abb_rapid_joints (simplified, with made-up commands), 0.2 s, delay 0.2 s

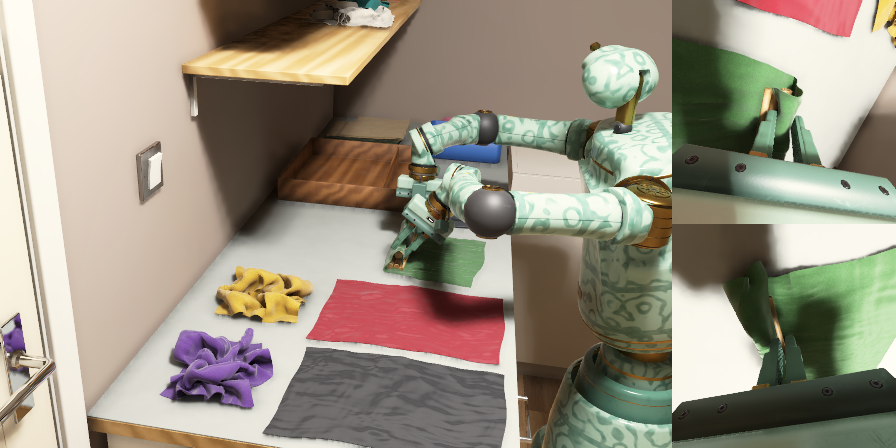R joints 103 23 -84 91 123 -103 13, 553 -47 49, 2 17 -99, -100 6 -1, 6. L joints 111 27 -101 113 84 -93 27, 577 73 44, 57 -3 -82, 82 -4 57, 20. Torso joints 193. Base. Camera 466 1579 740, 16 -91 -39, -98 -19 3
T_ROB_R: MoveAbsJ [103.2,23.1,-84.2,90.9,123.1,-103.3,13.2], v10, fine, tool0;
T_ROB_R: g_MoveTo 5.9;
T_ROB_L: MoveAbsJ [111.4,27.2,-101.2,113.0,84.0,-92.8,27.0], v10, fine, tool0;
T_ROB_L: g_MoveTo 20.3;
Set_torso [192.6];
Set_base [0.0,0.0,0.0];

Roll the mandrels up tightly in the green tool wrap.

T_ROB_R: MoveAbsJ [102.1,22.9,-84.3,90.8,121.8,-102.6,12.7], v30, fine, tool0;
T_ROB_R: g_MoveTo 8.0;
T_ROB_L: MoveAbsJ [111.4,27.3,-101.1,113.1,83.9,-92.6,26.9], v10, fine, tool0;
T_ROB_L: g_MoveTo 12.5;
Set_base [-0.1,-0.1,0.0];
